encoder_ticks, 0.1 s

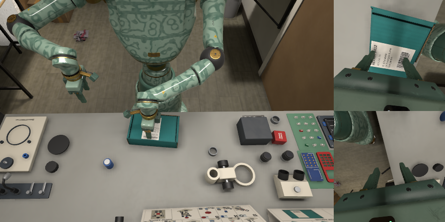R joints 62 64 -64 123 114 -115 4, 383 -292 963, -1 -1 -100, 100 -1 -1, 56. L joints 73 3 -88 66 98 -96 -4, 496 -16 858, 1 -2 -100, -99 13 -1, 78. Torso joints 361. Base. Camera 918 51 1683, -52 1 -85, 2 100 0
2749,2775,1324,3445,3343,734,2091,56,2876,2084,1049,2796,3161,951,1999,78,361,0,0,2048

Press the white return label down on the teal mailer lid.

2750,2776,1324,3446,3344,734,2092,56,2884,2088,1052,2805,3177,937,2007,78,360,0,0,2048
